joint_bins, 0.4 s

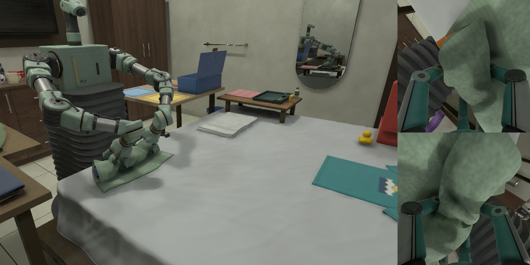R joints 69 23 -93 70 149 -126 -89, 410 -156 61, -64 -2 -76, -76 -3 65, 40, tips 0 -44 146, 10 12 141, -20 15 142. L joints 76 5 -108 58 -95 110 15, 410 24 58, -65 -1 -76, 76 3 -65, 59, tips 0 45 147, 27 -17 146, -30 -19 146. Torso joints 256. Base. Camera 1279 -788 597, -50 78 -37, 84 54 0

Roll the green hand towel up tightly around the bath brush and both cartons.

126 136 145 151 77 151 128 169 128 103 132 168 150 137 95 146 135 136 136 132 152 106 96 162 172 128 136 128 141 122 127 121 124 128 128 128 128 128
